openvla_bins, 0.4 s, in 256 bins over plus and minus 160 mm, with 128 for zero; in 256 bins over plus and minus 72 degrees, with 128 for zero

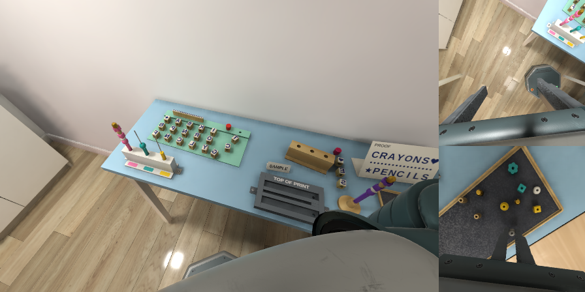R 782 306 521, 0 60 80, 49 70 -53, 17. L -557 59 271, 0 61 80, 94 -28 21, 128. Base. Camera 642, 0 -60 -80

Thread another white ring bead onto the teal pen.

78 61 104 128 125 125 25 128 128 128 128 128 128 255 128 128 128
